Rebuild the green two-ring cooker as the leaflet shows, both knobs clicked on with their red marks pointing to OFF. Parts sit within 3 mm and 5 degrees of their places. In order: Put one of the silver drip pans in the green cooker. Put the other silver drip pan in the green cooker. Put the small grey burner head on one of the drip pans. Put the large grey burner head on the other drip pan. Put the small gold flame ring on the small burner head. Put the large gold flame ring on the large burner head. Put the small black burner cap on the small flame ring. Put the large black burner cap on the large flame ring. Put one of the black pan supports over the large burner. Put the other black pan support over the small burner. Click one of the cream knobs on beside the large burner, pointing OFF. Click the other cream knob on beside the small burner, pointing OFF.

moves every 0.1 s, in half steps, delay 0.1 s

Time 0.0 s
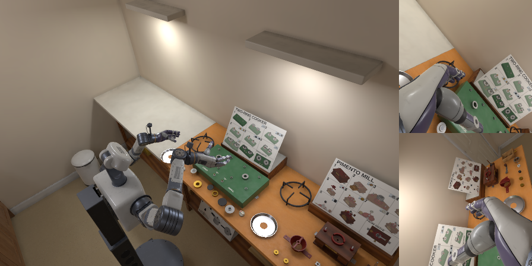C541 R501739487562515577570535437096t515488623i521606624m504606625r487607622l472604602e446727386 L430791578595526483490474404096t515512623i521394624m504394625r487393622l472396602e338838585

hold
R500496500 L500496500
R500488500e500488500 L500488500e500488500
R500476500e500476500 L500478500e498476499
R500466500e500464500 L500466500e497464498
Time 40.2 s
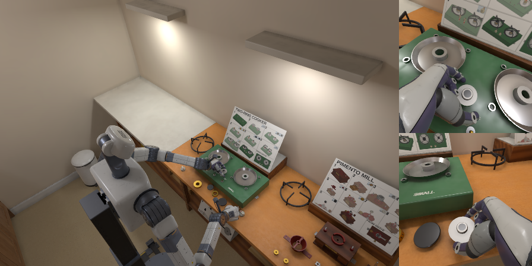C541 R508859477488580559598500520035t515512624i515580625m506545563r490543556l478542551e460809367 L504844541561576477490479403046t515493624i516408625m506457574r490460564l479461558e391792546

L499508509i496496499r500500502l500500501
Li496497499
Li496498500
Li497499500
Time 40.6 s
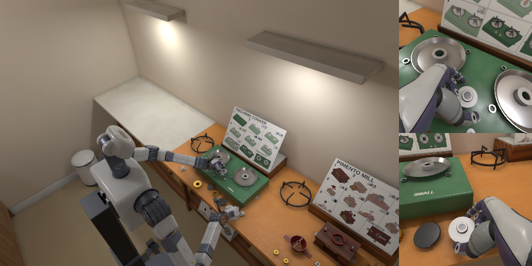C541 R508860477488580559598500520035t515512624i515580625m506545563r490543556l478542551e460809367 L504844542561576477489479403045t515493624i515409625m506457574r490460566l479461559e391792546

Li497500500
Li497500500
L496508502500500503500t500493500i499505500
L495506496510500503500t500488500i499511500
L496500492522500501500t500489500i500510500
L497494488528500498500t500491500i500511500
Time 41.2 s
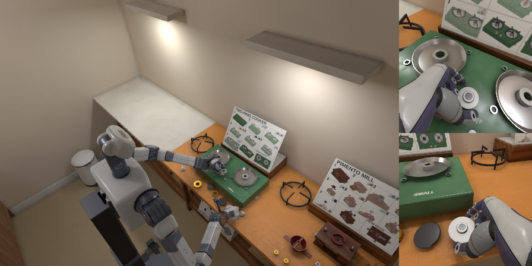C541 R508860478488580559598500520035t515512624i515580625m506545563r490543556l478542551e460809367 L503845542561577480490482402036t515487624i515415626m506457574r490460566l479461559e391792546

L497490490528500498500t500492500i500512500
L499494494518500499500t500501500i500503500
Lt501496499i501507499m500500499r500500499l500499499
L500500503t502488497i502512497m500500497r500500497l501500497
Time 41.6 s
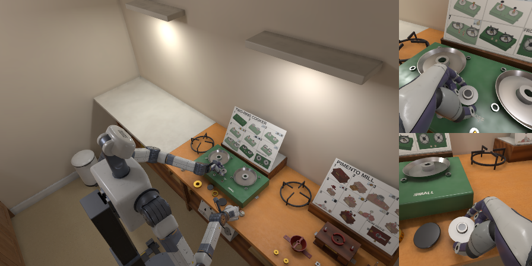C541 R508860478488580559598500520035t515512624i515580625m506545563r490543556l478542551e460809367 L503843541561579493489500401025t514480625i514425626m506457574r490460566l479461559e392794544

Lt502483496i502515496l501499497
L500500503m500500497r500500497
L500500503t501482496i502517496m500500497r500500497l501499498
Lm500500497r500500497l500500498
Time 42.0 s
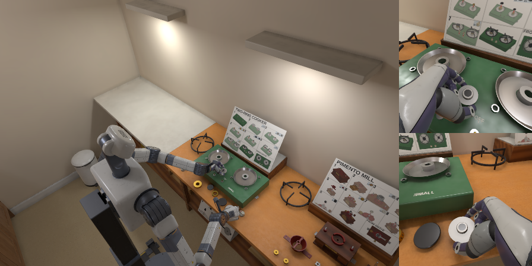C541 R508860478488580559598500520035t515512624i515580625m506545563r490543556l478542551e460809367 L503843541561579494489500401023t515479624i515426625m506457571r490460563l479460556e392794544

Lm500500497r500500497l500500498
hold
Lm500500497r500499497l500499498
hold
L507492497500502500500m500500497l500499498
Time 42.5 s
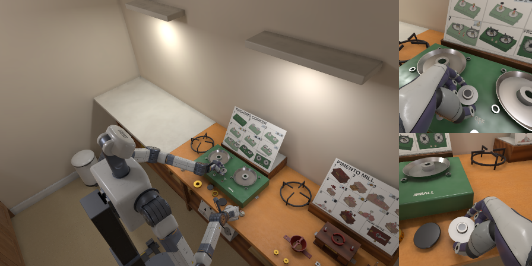C541 R508860478488580559598500520035t515512624i515580625m506545563r490543556l478542551e460809367 L503843542561579494489500401023t515479624i515426625m506457566r490460559l479460553e392794544

L519478494499506502500m500499498r500499498
L538470488499516502500e528474506
L555472483499526504500
L565478478498532506500m500499499r499498499
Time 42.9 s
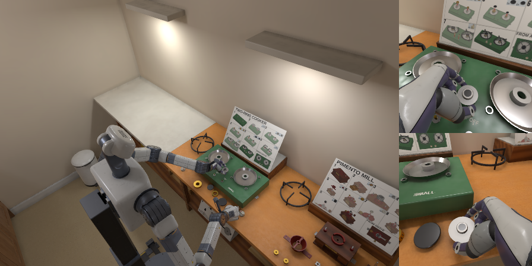C541 R508860478488580559598500520035t515512624i515580625m506545563r490543556l478542551e460809367 L507840540560579490484500401023t515479624i515426625m506456563r490458556l478459551e395791544

L570480474498536506500
L572484476498536506500
L574490477498536506500
Rt500519497 L571496477498536506500e564458470
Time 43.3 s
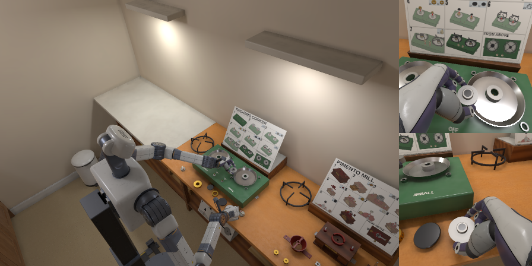C541 R508860478488580559598500520035t515512624i515580625m506545563r490543556l478542551e460809367 L521836535552582475461497408024t515479624i515426625m506455563r490457556l478459551e405784542

L571498477499534504500
L557504482500528503500
L539514487499518502500
L522516494499510502500
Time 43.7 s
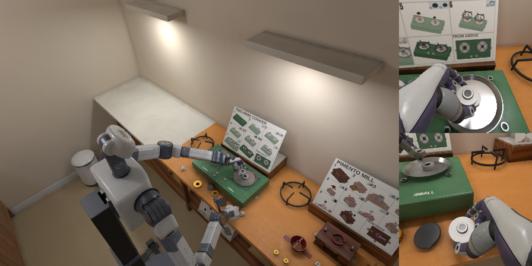C541 R508860478488580559598500520035t515512624i515580625m506545563r490543556l478542551e460809367 L534836530542583463441495420024t515479624i515426625m506455562r490457556l478459551e418777534

L510508497
hold
Lt503483497
hold
